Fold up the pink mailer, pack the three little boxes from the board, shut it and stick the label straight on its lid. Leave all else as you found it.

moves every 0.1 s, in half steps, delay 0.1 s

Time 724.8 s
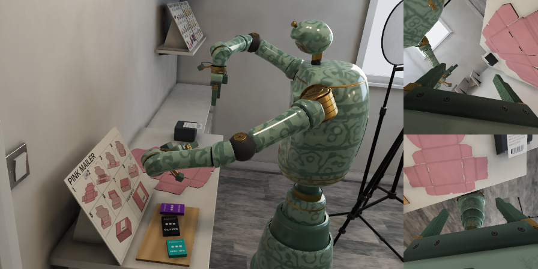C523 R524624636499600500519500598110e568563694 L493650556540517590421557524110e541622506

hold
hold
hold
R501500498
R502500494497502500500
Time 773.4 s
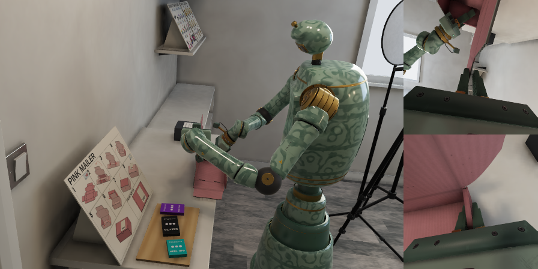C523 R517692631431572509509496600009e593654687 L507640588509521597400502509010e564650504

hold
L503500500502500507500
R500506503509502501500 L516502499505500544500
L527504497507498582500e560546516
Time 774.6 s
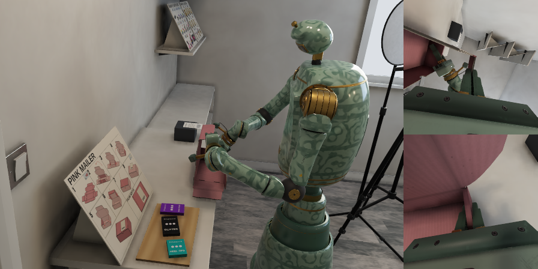C523 R517692631432573510510496599009e593655686 L518650587489499599508400500002e594669527

L490534503509498603500e496504564
L485530504509498603500e479498556
L479526505509498603500e461492546
L479522505509496596500e454490536
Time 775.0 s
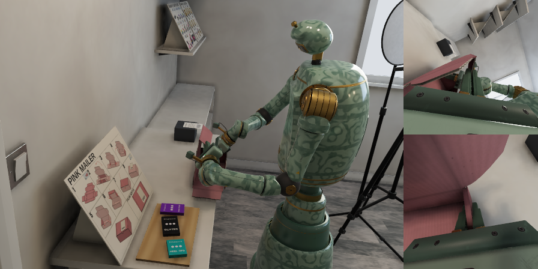C523 R517692631432573510510496599009e593655686 L516656587495486599568427493002e592669536

L486512505507496562500e469492522
L496502502503498517510e494498508
L509490501498498459507
L517482500494500414518e548512478
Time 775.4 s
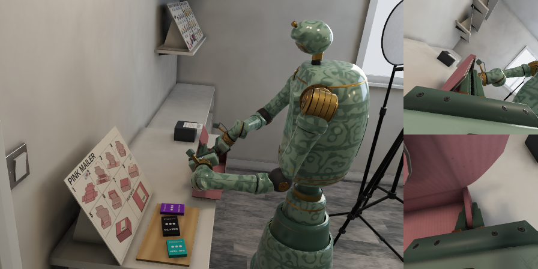C523 R517692631432572510510496599009e593655686 L513658587499482598588453492012e586668541

L517476497492500393500e546510464
L510472493493500391513e529504450
L503472475493500401500e511498431
L502478457492500420493e497490416
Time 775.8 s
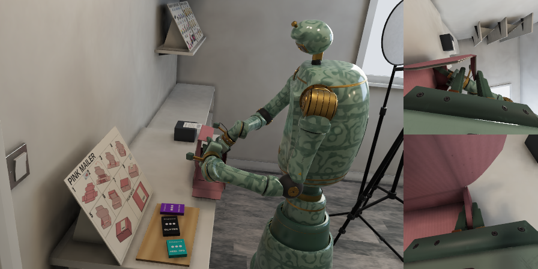C523 R517692631432572510510496599009e593655686 L516652585489496599522403498026e594669529

L514496433478504452500e497482402
L528520421465508484494
L523538428458506499500
L511550444458502504495
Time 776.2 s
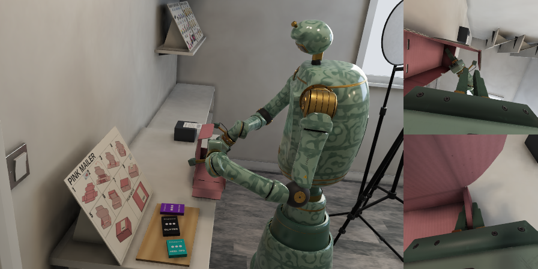C523 R517692631432572510510496599009e593655686 L520654572491517598502402517013e594666513

L495562462458496507500e503488472
L482570477459492509495
L476574482459490509500e500504510
L476568485461490509500e499506514
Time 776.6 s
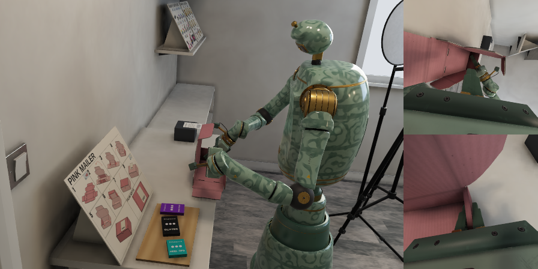C523 R517692631432572510510496599009e593655686 L518667565486546588505412547000e594663505

L484540491475494504500e500504510
L495514496e499502504
L500502500497498500500e502502501
L500500500
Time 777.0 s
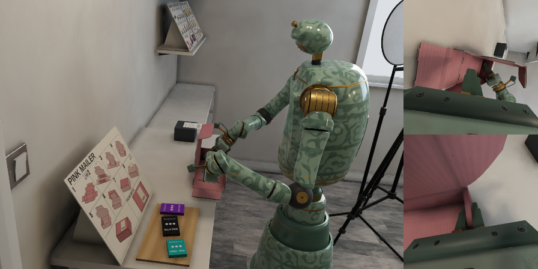C523 R517692631432572510510496599009e593655686 L515675563481558579505420560000e594664508

hold
L494500501
L460504508500502500500
L422506515500504500500
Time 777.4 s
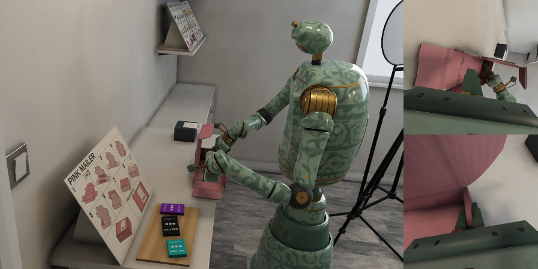C523 R517692631432572510510496599009e593655686 L514675563481558579505420560000e594664508

L409510520500504500500e412486535
L419518523e425488545
L453540530e461500546
L489558532499500502500e499512542
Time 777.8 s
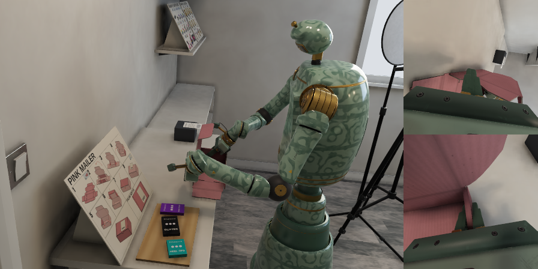C523 R517692631432572510510496599009e593655686 L496678567483557580507420559000e578662514

L529548514499498502500
L556528494498496503500
L568508492497490508500
L569502508496488509500e593524508
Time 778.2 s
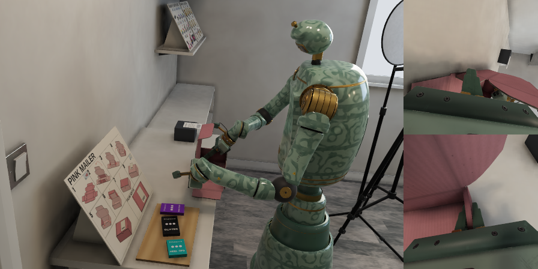C523 R517692631432572510510496599009e593655686 L504687569480558579507421560000e583665518

L559496531495488511500e585522530
L545492547495486511500e570518543
R499506504 L522490561496486512500e549514558
L501490567495486514500
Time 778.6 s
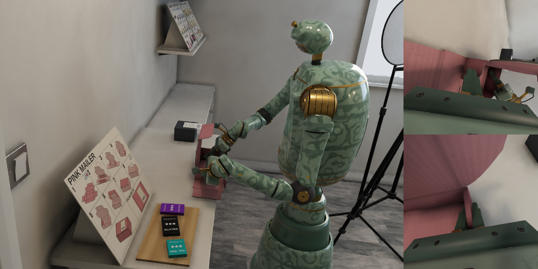C523 R517692631431572510509496599009e593655687 L515686577467559574507423564000e601669523

L480494562496486512500
L469496549497488510500
L477498528
L495492511499498502500
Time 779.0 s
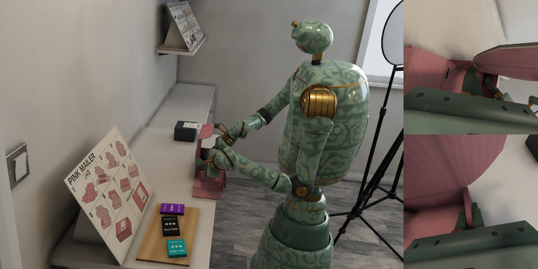C523 R517692631432572510509496599009e593655686 L511685588456557569508426567000e605671536

L514462501
L535434496498502499500e509500494
L561448478493512490500e508498466
L582478458488522479500e502496430
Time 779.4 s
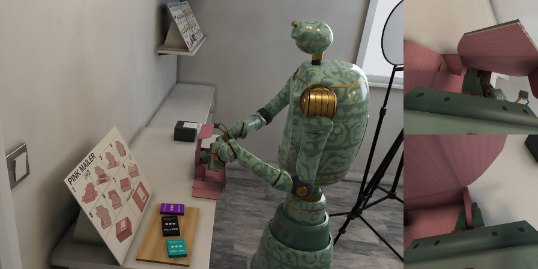C523 R517692631432572510510496599009e593655686 L518675587459560568508428569000e605671534

L592494448484526474500e497490406
L593498447483528473500e491484397
L592498448484528471500e487474392
L589504449486526472500e491468400
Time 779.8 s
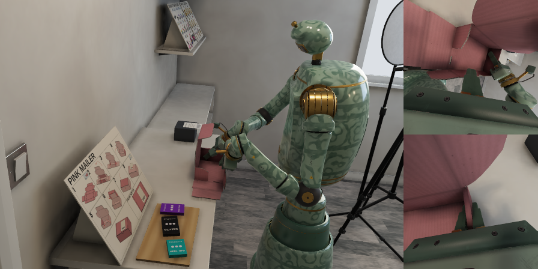C523 R517692631432572510510496599009e593655686 L535674577480572566508434575000e605669520

L560530462490518483500e517482450
L527560480496508492500e540500502
L508570489e543508526
L498564486e533506526
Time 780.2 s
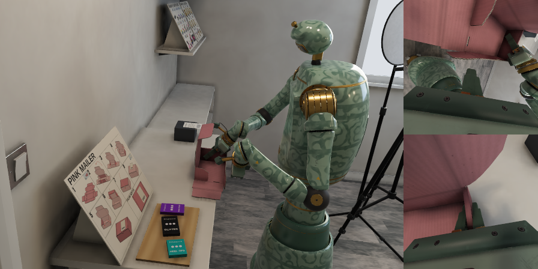C523 R517692631432572510510496599009e593655686 L545682571495577563509437578000e609666509

L477540478e499502509
L456516475497500500500e465500494
L443502483491502499500e437498491
L441498499487504498500e424496496
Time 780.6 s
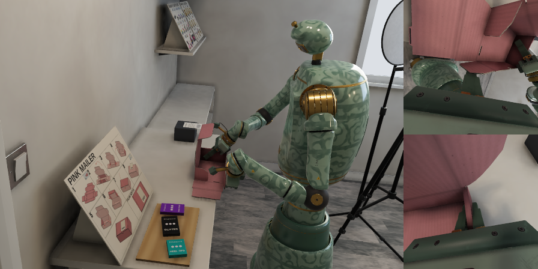C523 R517692631432572510510496599009e593655686 L539690566495578562509438578000e610667511

L447496516485504497500e419496505
L455496531482502497500e424496516
L469492546482502497500e431496527
L484490553482502497500e440496531
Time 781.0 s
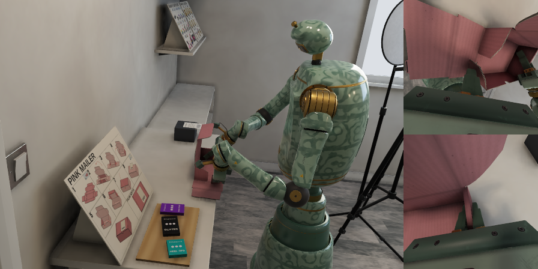C523 R517692631432572510510496599009e593655686 L528689571499585552509448585000e593666513

L501488553482504497500e452496529
L515490551482504497500e463494527
L527492544485502497500e476496522
L533490536490502497500
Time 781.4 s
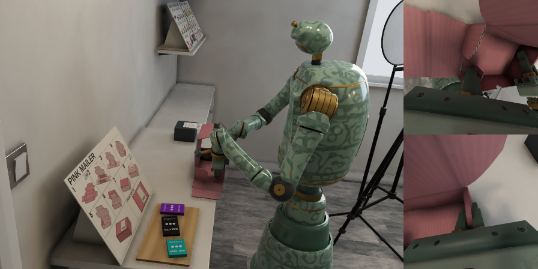C523 R517692631432572510510496599009e593655686 L529687582502592540510460591000e582665519

L520472520495502496500
L504448505
L495440496
L495442489503500502500e468478476
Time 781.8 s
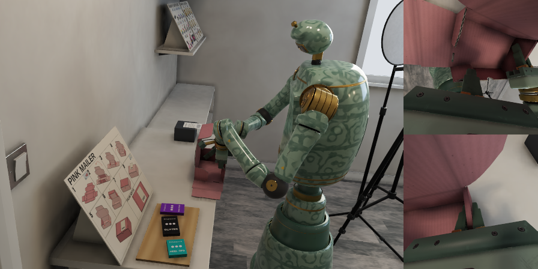C523 R517692631432572510510496599009e593655686 L532678585504593537510463592000e573661518

L502462464524490515500e560520475
L508486434546478529500e663552483
L513508418550472537500e718552513
L512524415540470544500e727528549
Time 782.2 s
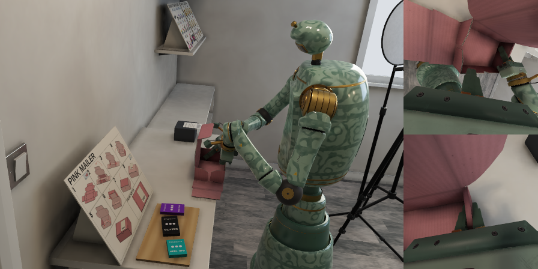C523 R517692631431572510510496599009e593655686 L534673574483579559508441580000e600667515

L515544425515466551500e716502594
L519562433490460555500e700472619
L522570442485458551500e674446587
L522570449491460546500e637434543
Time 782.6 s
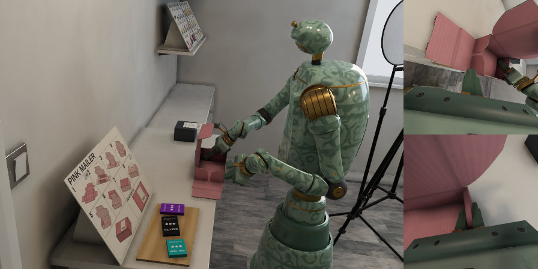C523 R517692631432572510510496599009e593655686 L537683562447564556511440579000e632666530

L518568461507466538500
L516564472523472529500
L510558475531476525500
L509542477519482514500e506486435
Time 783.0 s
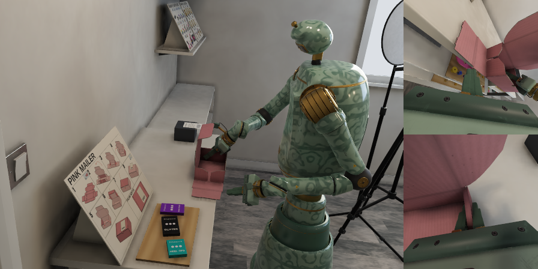C523 R517692631432572510510496599009e593655686 L540695556422541548510433574000e653656531

L507524483505490504500e502492467
hold
hold
L474512491
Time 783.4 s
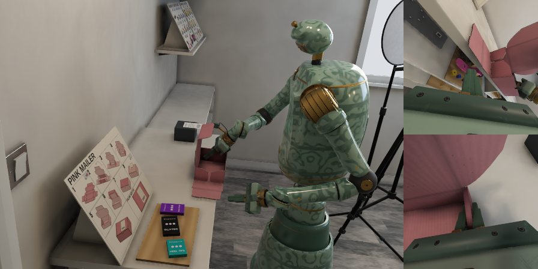C523 R517692631432572510510496599009e593655686 L541699554418535545509429570000e653654523

L451520482
L451508482
L465488487501500498500
L483460493504500498500
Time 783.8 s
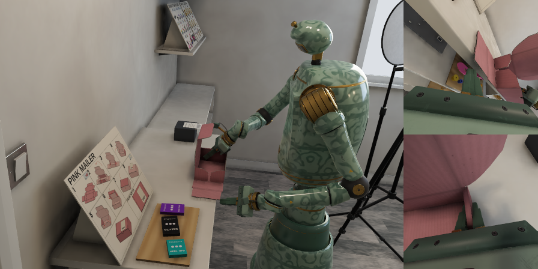C523 R517692631432572510510496599009e593655686 L531700550418535545508429570000e645659520

L494438498505502496500
L499430509505506494500e507498510
L495432521505508494510e500504517
L488438526498508493507e486514519
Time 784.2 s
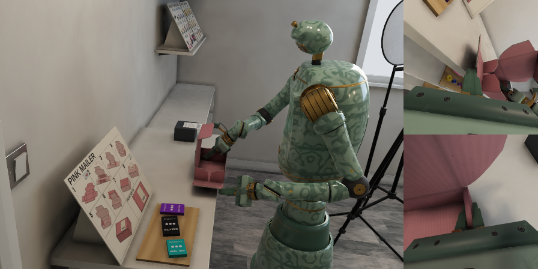C523 R517692631432572510510496599009e593655686 L531687552421537549508427568009e646658522

L482444531488510493506e469522522
L470454535474512491500e446532530
L458462537461514489510
L453470537455512490500
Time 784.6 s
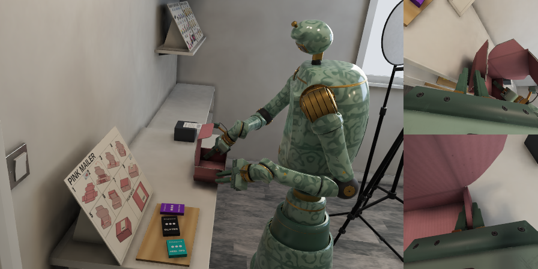C523 R517692631432572510510496599009e593655686 L526678558427548548509437577019e640662526

L453474540457508491506
L459474547459506492500
L466474550464506491511
L476480557479506492500e425508539
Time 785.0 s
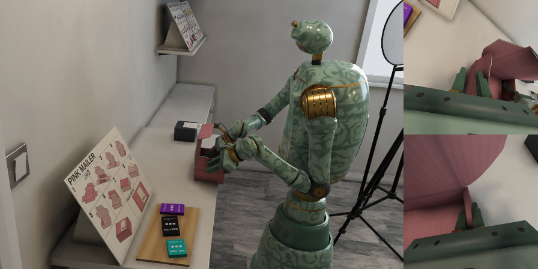C523 R517692631432572510510496599009e593655686 L517672568433567532510466593035e615670539

L482492561492504494518e446504523
L492514559501502496500e479500515
L498532553507502498503e503498510
L500550537500502500500e513500499
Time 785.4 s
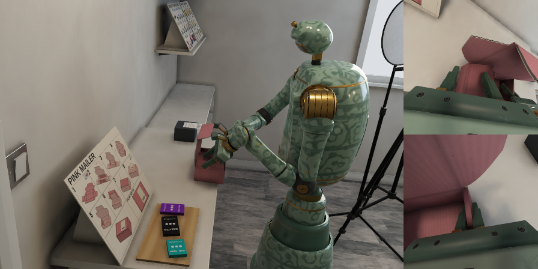C523 R517692631432572510510496599009e593655686 L514673579436570531510468594056e609671542

L497560520487500501489e510500493
L495556506474500501500e502500494
L494546495466502502496e496500499
L493538485462502505500
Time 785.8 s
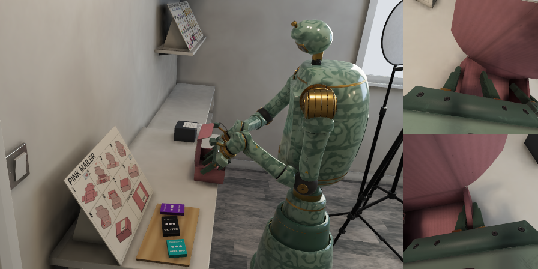C523 R517692631432573510510495599009e593655686 L513685582435573520511483598042e610670542

L493534480465500504489
L493520482479500502500
L497506488490500500484
L497502490
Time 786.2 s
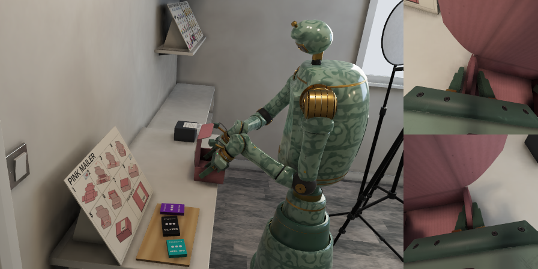C523 R517692631432573510510496599009e593655686 L512689580433574509512499599022e609671542

L497502490497498500490
L496502492497498500490
L496502495496500499491
L496502495496500499491
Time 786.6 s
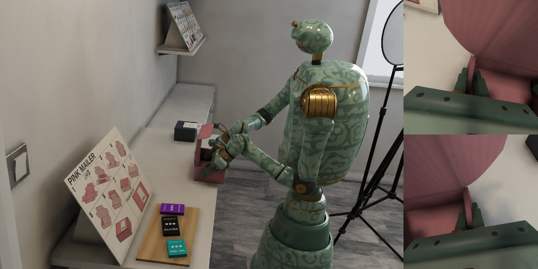C523 R517692631432573510510496599009e593655686 L512688579433574509512498599016e609671542

L498502496496498499492
L498504496496498499493
L497504498496500499493
L499504502497500500495
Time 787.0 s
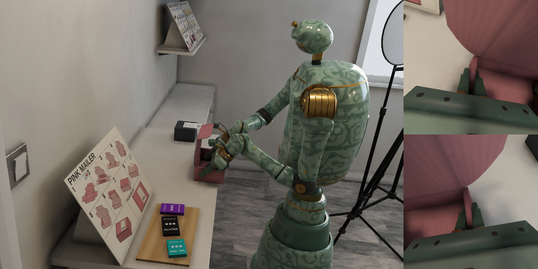C523 R517692631433573510510495599009e593655686 L512688579433574508511499599009e609671542

L499504502500500500495
hold
hold
L499504502500500500509
L498510499
